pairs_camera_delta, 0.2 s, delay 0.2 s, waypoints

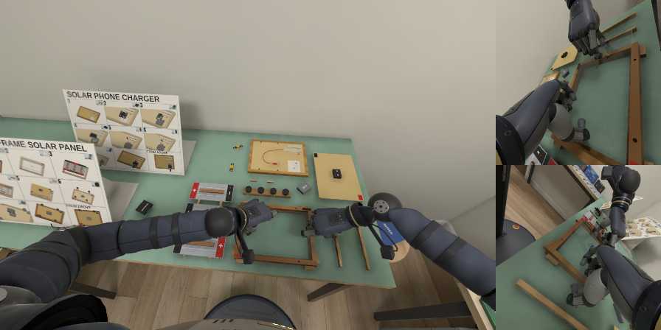R 214 225 656, -11 57 82, -99 -3 -12, 26, tips 18 18 106, 16 76 108, 6 44 75, -10 40 66, -21 39 59. L 44 194 679, 10 51 86, -84 51 -21, 26, tips 17 -18 106, 16 -75 107, 6 -43 74, -10 -40 66, -21 -39 60. Base. Camera 678, 0 -62 -79

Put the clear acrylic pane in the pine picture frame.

R: position x=-5 y=+2 z=+3 rotation rx=-0.1 ry=-0.2 rz=+0.1 grip=-4 thumb thumb_x=-1 thumb_y=+2 thumb_z=-3 middle middle_x=+0 middle_y=+0 middle_z=-1 ring ring_x=+0 ring_y=+0 ring_z=+0 little little_x=-1 little_y=+0 little_z=+0 | L: position x=+4 y=+3 z=+3 rotation rx=+0.1 ry=+0.0 rz=-0.6 grip=-3 thumb thumb_x=+4 thumb_y=-2 thumb_z=-2 index index_x=+0 index_y=+0 index_z=+0 middle middle_x=+0 middle_y=+0 middle_z=+0 ring ring_x=+0 ring_y=+1 ring_z=+1 little little_x=-1 little_y=+0 little_z=+0 | base forward=+0 left=+0 turn_left=+0.0
